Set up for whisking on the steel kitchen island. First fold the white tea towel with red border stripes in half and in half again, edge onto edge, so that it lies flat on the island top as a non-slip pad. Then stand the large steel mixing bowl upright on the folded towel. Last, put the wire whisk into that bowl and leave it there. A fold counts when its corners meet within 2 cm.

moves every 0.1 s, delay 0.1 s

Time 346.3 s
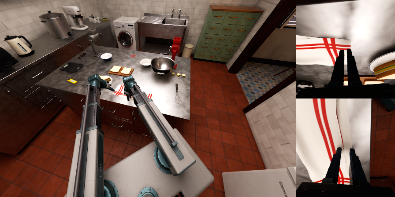C552 R459676385488599512449504414020e478614356 L419670406519589542404508526006e414614356

hold
hold
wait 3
L501500501
hold
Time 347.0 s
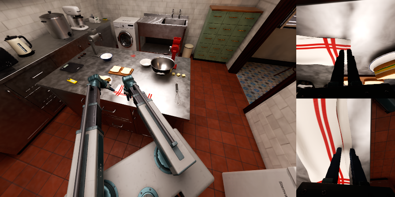C552 R459676386489599511449504414020e477614357 L419670407519589542404508526006e414614357

hold
hold
R500500498500500500495
R500500497500500499490
R499500497501500499490
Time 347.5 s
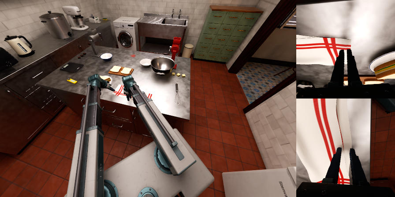C552 R459676386490599511449505414020e477614357 L419670407518589542404508526006e414614357

R499500496
R498500496501500500500
R499499497501500499494
hold
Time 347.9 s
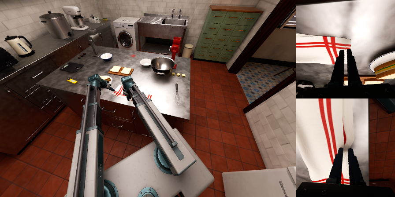C552 R458676385491599513449507414010e476614355 L419670407519589542404508526006e414614357

hold
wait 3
L499500501
hold
hold
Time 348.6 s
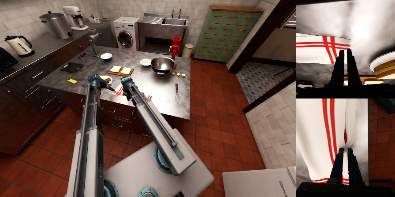C552 R458676384492599513449507414009e476614355 L418670407518589542404508526006e414614357

R500499499500500501500
hold
hold
R500498499501500503500
R500497499503500506500
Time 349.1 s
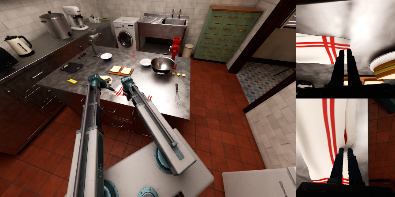C552 R458676384491599514449507414009e477614354 L418670407519589542404508526006e414614357

R500495499504500508500
R500493499505499510500
R500490499506499511500
R500492499505500507500
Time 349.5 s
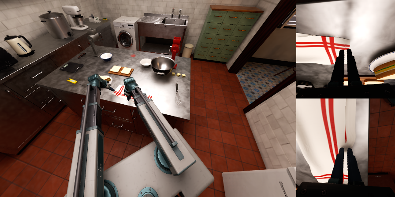C552 R458674384479596520449506414007e484614349 L418670407519589542404508526006e414614356

R500496499
hold
hold
R502495502499500506540 L501498498502508504540
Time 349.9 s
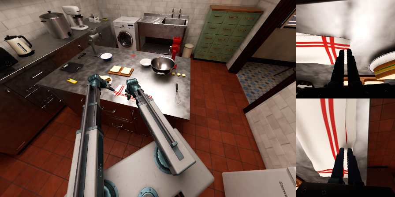C552 R458673384475594523449507414007e485614348 L418670407519589542404508526006e414614356

R505492506499497511540 L503498496504516507540
R508491510499485510540 L507498494503512505540
R508492512501473507540 L511498491502505502540
R508493514502467506540 L517498487501501500540
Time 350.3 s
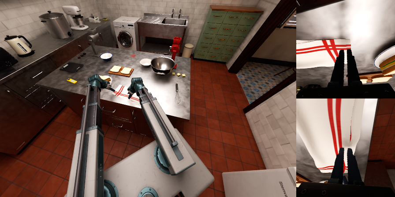C552 R460671387461590516462500408011e495614356 L420670405519589542409500541013e416614354

R508493514501466506540 L524498483501500500540
R508493513501466506527 L531498479
R508493513500466505500 L535498475
R508495513500466503500 L539498472500501499500
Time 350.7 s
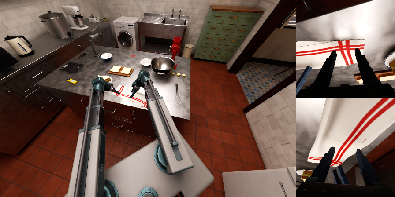C552 R464668393450586494511500401059e501614376 L432669397519588543409499541047e427614344

R508498513500466501500 L540498471
R508499512501465500500 L540498471501501499500
R508499513501465500500 L538497473
R508499513500466500500 L532498477
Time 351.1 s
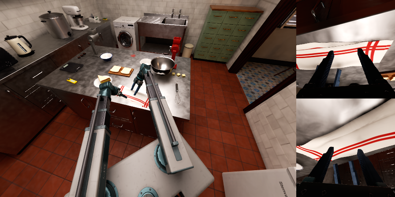C552 R467668399458586470559500419059e498614396 L449669386520588543409500542060e441614332

R508499513500467500500 L525498482
R506499510500473500500 L515498489
R504498506500481500500 L507498494
R502498502500490500500 L502498497501501500500
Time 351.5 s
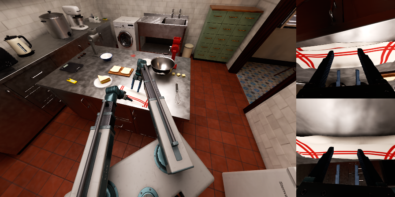C552 R470668405475586455588500452059e491614409 L458669379520588544409500542060e447614327

hold
hold
R500499499
hold
hold
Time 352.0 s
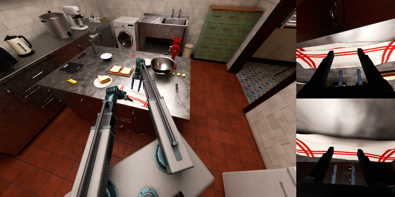C552 R470668405478586453590500457059e490614410 L458669379521587544410500543060e447614326

hold
L500499498
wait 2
R501498498500499500500
hold
R500500499 L500500499
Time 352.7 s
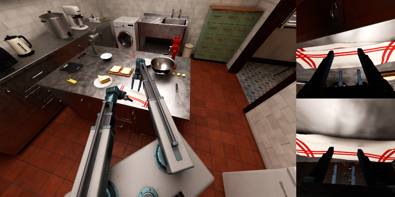C552 R471668405478585453590500457059e490614410 L458669379521587544410500543060e447614326

R500503499e500505500 L500503499e500505500
R500506499e500507500 L500506499e500507500
R500504499e500506500 L500504499e500506501
hold
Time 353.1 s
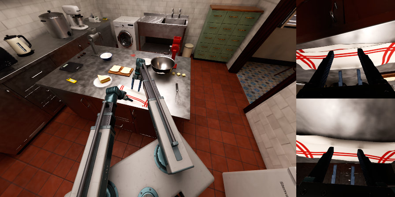C552 R471668405478586453590500457059e490614410 L458669379521587544410500543060e447614326

hold
R498498501501502500500 L502499504499501500500
R496500503 L503500508498501500500
R497503503504502498500 L502500506
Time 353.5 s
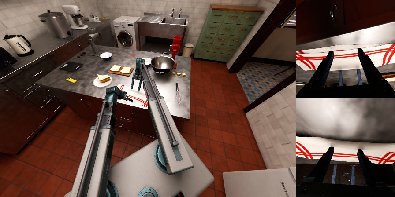C552 R470668406477586454590500456059e490614410 L459669380521588543410500544060e447614329

R498506501506501497500 L501499501
R500506498508500497500
R500506498508500497500
R500505499507500496500
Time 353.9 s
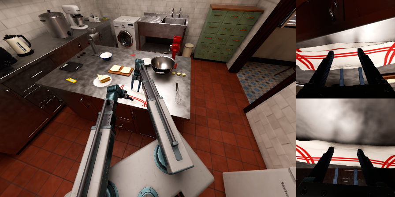C552 R470671406480590462589501455059e488614405 L459669381521588542410500544060e447614330

R500504499505500497500
R500502499504500498500
R500501499503500499500
R500500499502500499500
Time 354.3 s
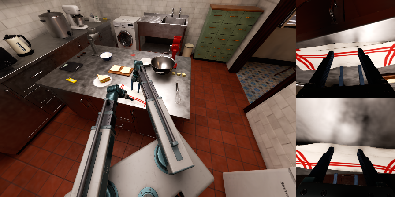C552 R470673406484594469589500455059e487614402 L459669381521588542410500544060e447614330

hold
hold
hold
R500499499501500500500
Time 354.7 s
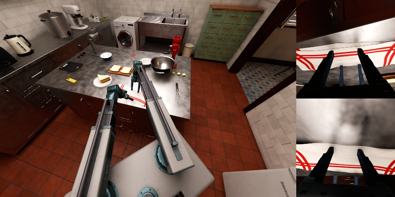C552 R470673406485594470589500455059e486614401 L459669381521588542410500544060e447614330

hold
R500499499501500499500
hold
R500499499501500500500
